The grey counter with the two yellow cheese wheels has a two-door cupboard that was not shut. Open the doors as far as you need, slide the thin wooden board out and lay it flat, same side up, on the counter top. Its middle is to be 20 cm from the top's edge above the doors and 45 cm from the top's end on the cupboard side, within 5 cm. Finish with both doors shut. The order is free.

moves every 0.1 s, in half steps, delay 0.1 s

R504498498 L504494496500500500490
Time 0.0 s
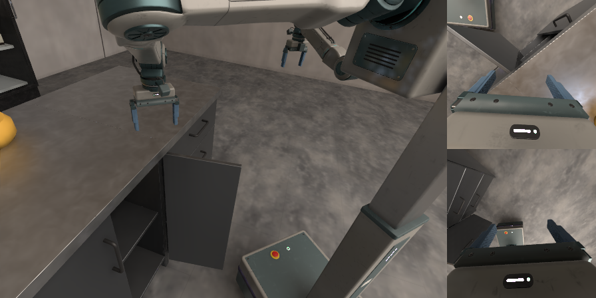C536 R601593583500600500590500544110e640567506 L456604418500600500410500456110e474508339

L502506492500504508500
L500522486498512520500
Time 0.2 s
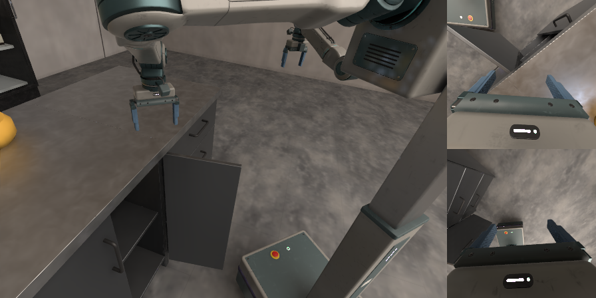C536 R601593583500600500590500544110e640567506 L456605418499600500410499456102e474508339

L498536480498518532500
R502496498 L498540478498522538500
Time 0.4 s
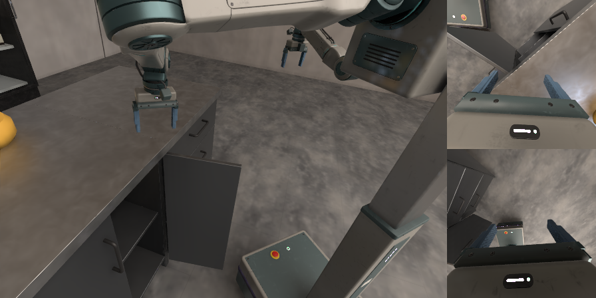C536 R601593583500600500590500544110e640567506 L456608417490600499408491461100e476513337

L496542476498522542500
L498540478498522544500
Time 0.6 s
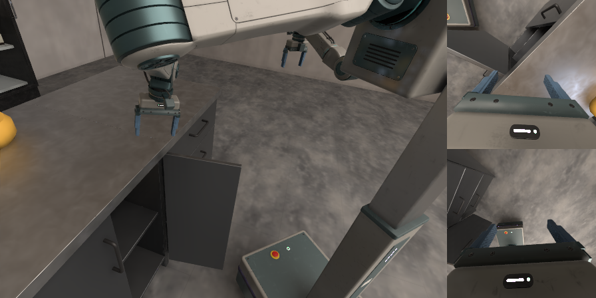C536 R601593583500600500590500544110e640567506 L455613415478597500408479468100e479519334

L500538478498520544500
L500534478498518544500
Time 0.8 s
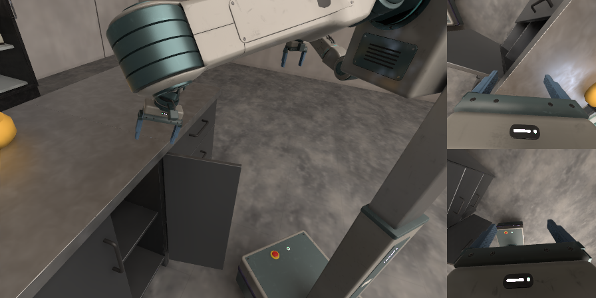C536 R601593583500600500590500544110e640567506 L455617413465594501409466474100e483528330

L500532476500518544500
L502530474500518544500
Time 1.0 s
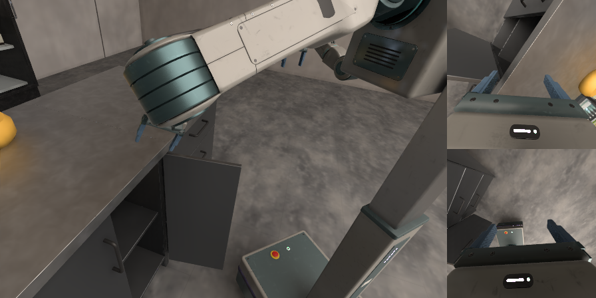C536 R601593583500600500590500544110e640567506 L454620411453588503414454479100e489536326

L504526476500518544500
L506524476498516544500
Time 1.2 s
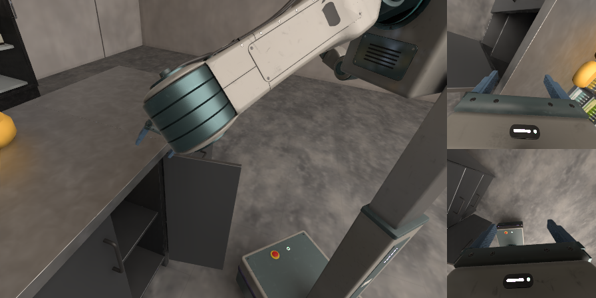C536 R601593583500600500590500544110e640567506 L454623409442581506419443484100e496543322

L508522476498516544500
L510520474496516544500
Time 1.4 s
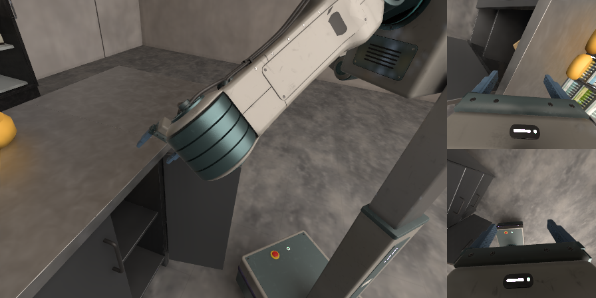C536 R601593583500600500590500544110e639567506 L455625407432572509427433488100e504550319

L512520476496514544500
L514518476494514544500
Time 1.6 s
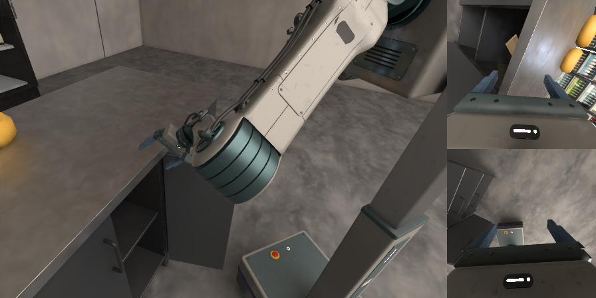C536 R601593583500600500590500544110e639567506 L456627404423563512436423492100e514557316

L516518478492514544500
L518516480490514542500
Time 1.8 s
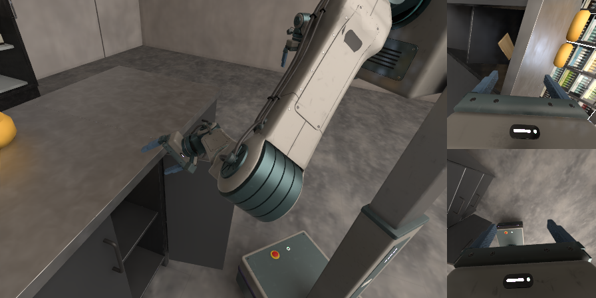C536 R601593583500600500590500544110e639567506 L457629402416552514447415497100e523563315

L518514482490512540500
L518512484490510536500
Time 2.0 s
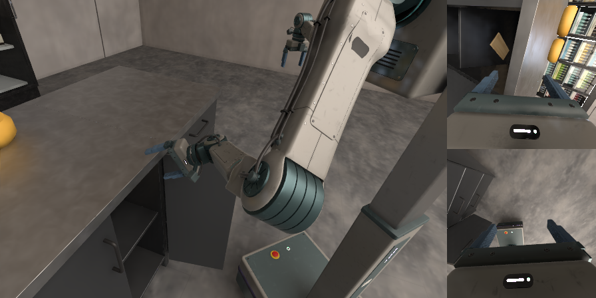C536 R601593583500600500590500544110e639567506 L458631401410542516458409501100e531568315

L514508490492508526500
hold
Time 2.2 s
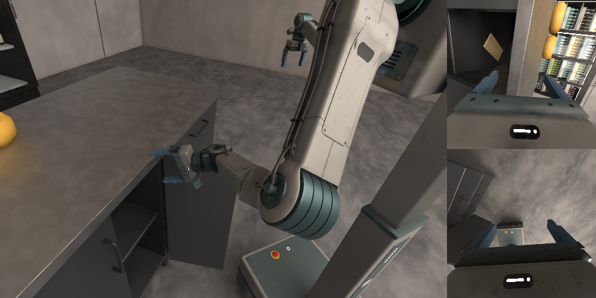C536 R601593583500600500590500544110e639567506 L459632400407534517467406505100e537571315

L504498498
hold
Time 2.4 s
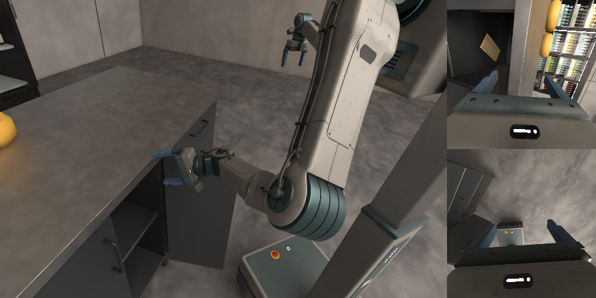C536 R601593583500600500590500544110e639567506 L460632400407532518469405506100e538571315

L502498498
hold
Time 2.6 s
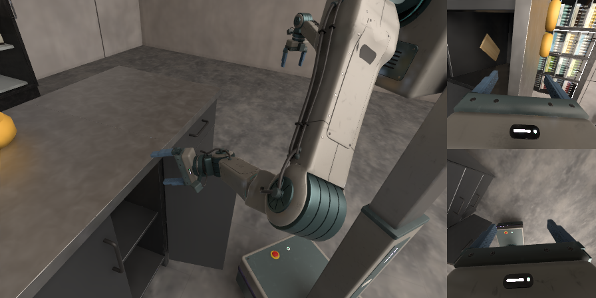C536 R601593583500600500590500544110e639567506 L460632400407532518469405506100e538571315

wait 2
L504494498
hold
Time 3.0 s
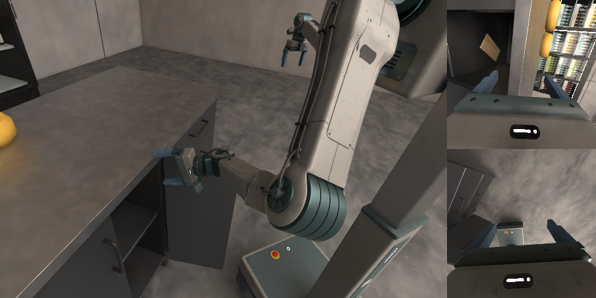C536 R601593583500600500590500544110e639567506 L460632400407532518469405506100e538571315

L504494498
hold
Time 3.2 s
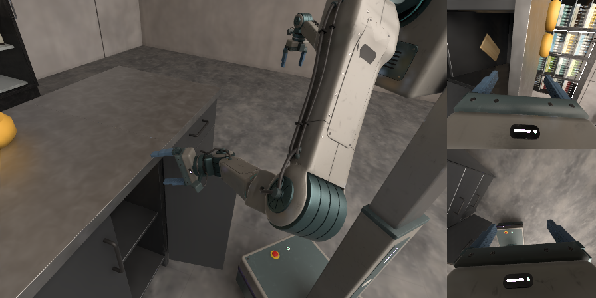C536 R601593583500600500590500544110e639567506 L460632399407532518468405506100e538571315

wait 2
R502500500 L502498500
R502504500 L502504500
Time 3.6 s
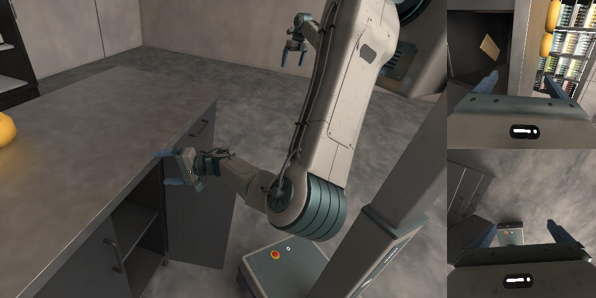C536 R601593583500600500590500544110e639567506 L460632399407532518468405506100e538571315

R502510500e500512502 L502510500e500516502
R504518498e500522502 L502518498e500524500
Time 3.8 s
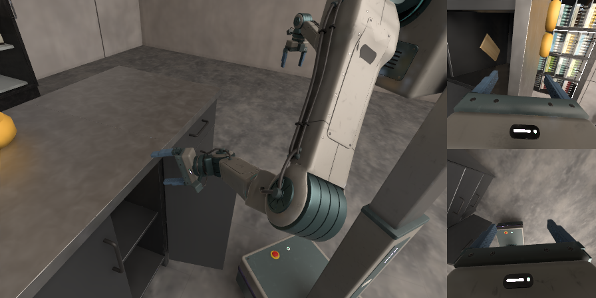C536 R601594583500600500590500544110e639567506 L460633400407532518469405506100e538572315

R504526498e500532502 L502526498e498532500
R502532498e500536502 L502532498e500538500
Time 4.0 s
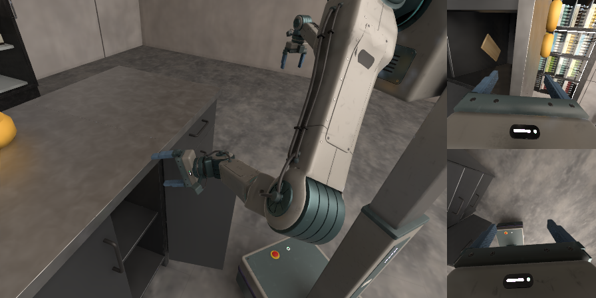C536 R601596583500600500590500544110e639570506 L460635399407532518469405506100e538574315

R502542498e500542502 L502540500e500546502
R502548500e500546500 L502548500e502552502
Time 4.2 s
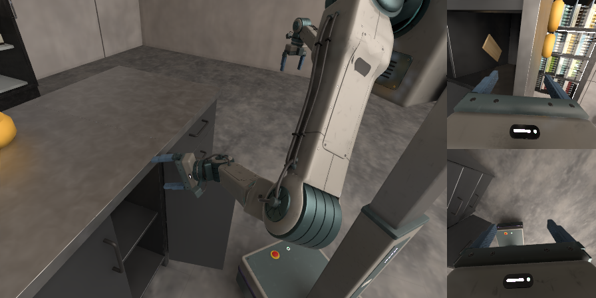C536 R601600583500600500590500544110e639574506 L460639399407532518469405506100e538578315

R502554500e500550500 L502554500e504556504
R502558500e500552500 L504558498e506558506
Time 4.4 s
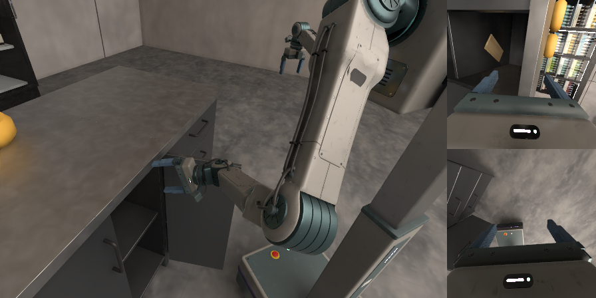C536 R601605583500600500590500544110e639579506 L460644399407532518469405506100e538583315

R504556498e500552500 L504554498e504556504
R504552498e500550500 L502552500e502554504
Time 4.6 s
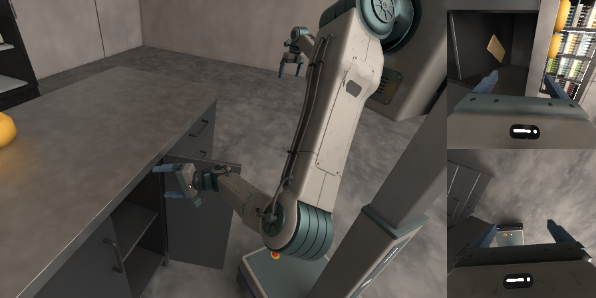C536 R601611583500600500590500544110e640584506 L460650399407532517468405506100e539588315

R504548498e500548500 L502546500e500552502
R502548500e500548502 L502546500e500552502
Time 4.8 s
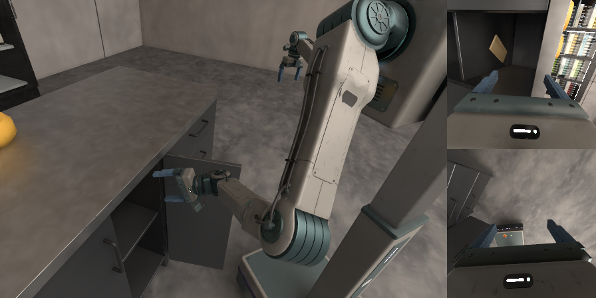C536 R601616583500600500590500544110e640588506 L460655399407532518469405506100e539593316

R502548500e500548502 L502546500e500552500
R502548500e500550502 L502548498e500552502
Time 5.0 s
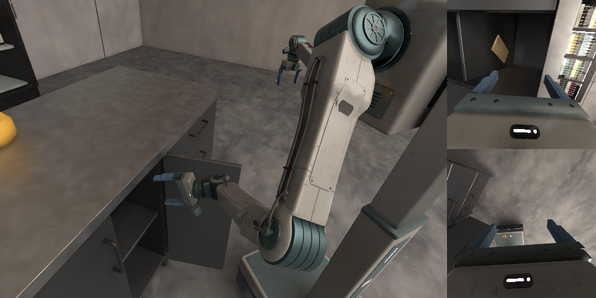C536 R601620583500600500590500544110e640593506 L460659399407532518469405506100e539598316

R502546498e500548502 L502546498e498550500
R502546498e500548500 L502546498e500550502
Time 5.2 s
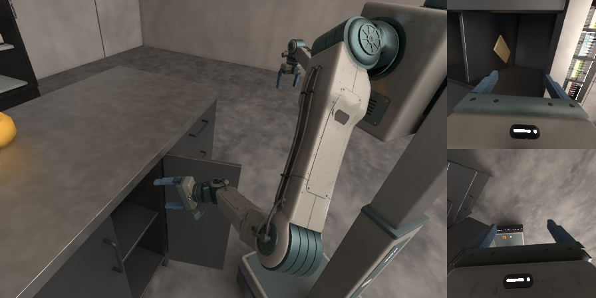C536 R601625583500600500590500544110e640597506 L460664399407532518469405506100e539602316

R502546498e500548500 L502544500e500550502
R502544498e500548502 L502544500e500550502
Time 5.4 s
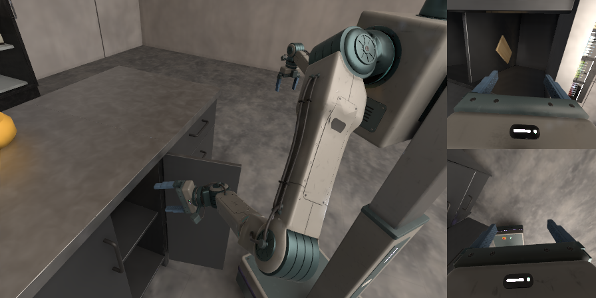C536 R601629583500600500590500544110e640602506 L460668399407532518469405506100e539606316

R502544500e500548502 L502544500e498550500
R502548500e500550502 L502548500e500552502
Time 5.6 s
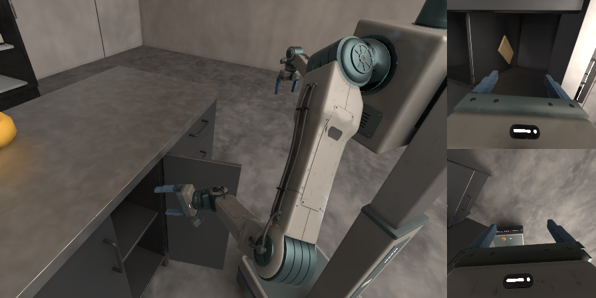C536 R601633583500600500590500544110e639606506 L460672399407532518469405506100e539611316

R502548500e500550502 L502548498e500552502
R504550498e500550500 L502550498e502554502
